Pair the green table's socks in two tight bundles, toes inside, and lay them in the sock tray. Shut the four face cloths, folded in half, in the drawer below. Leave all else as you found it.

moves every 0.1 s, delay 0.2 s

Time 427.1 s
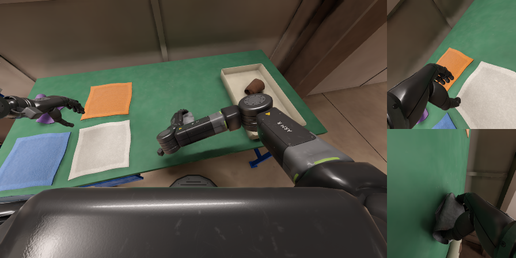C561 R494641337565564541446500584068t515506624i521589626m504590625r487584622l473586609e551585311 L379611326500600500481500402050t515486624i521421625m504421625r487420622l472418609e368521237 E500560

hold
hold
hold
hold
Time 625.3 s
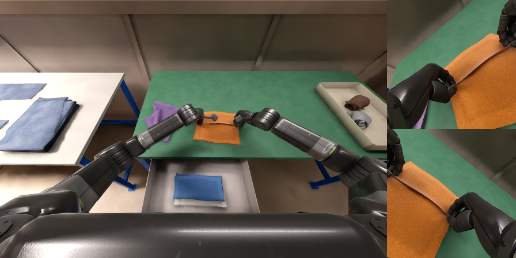C555 R561645357488599504495495600001t517544621i520560625m504559624r488555622l473557610e619589271 L510645361512599501481504402001t518456621i521440625m504440624r487443622l472442609e432608294 E500554

Rl500499500 Lt501476488l501501500
Rt503524488i500480493r500499500 Li499519493m501509496
R500504497i500480492r500499500 Lr500501500l500501500
Rt503525487m501491496r500498500 Lt501476487m501510496r500502500l500501500
Rt502526487i499480492m501490496l500499500 Lt501475487i497520492l500501500
Ll500501500
R500502498 L498502498
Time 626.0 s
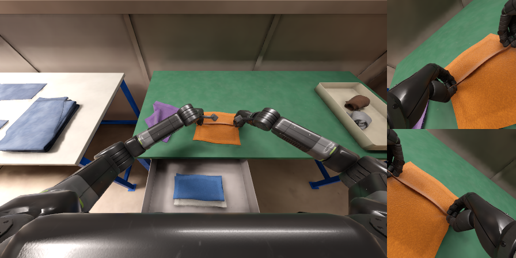C555 R561645357488599504495495600000t517543622i521559626m504558625r488553622l473555610e619589271 L510645360512599501481503402000t519456622i522440625m504441625r487446622l472444609e432608294 E500554

R499499498t501526486i496479491r500499500l500499500 L498499499m501510496
R499494498498500499500 L498494499
R499488498 L499488500
R499483498m501490496 L499483499500499500500t502474486r500501500l500501500
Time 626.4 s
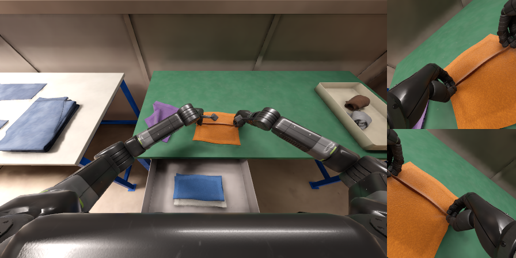C555 R560644357488599503495496600000t517544622i519560626m504557625r488552622l473554610e619589271 L510644360512599501481503402000t517456622i518440625m504442625r487447622l472445609e432608294 E500554

R499480498500499499500 L499480499
R498480498 L499480498
R499480499 L499480498i502521492
R499479499 L499481499
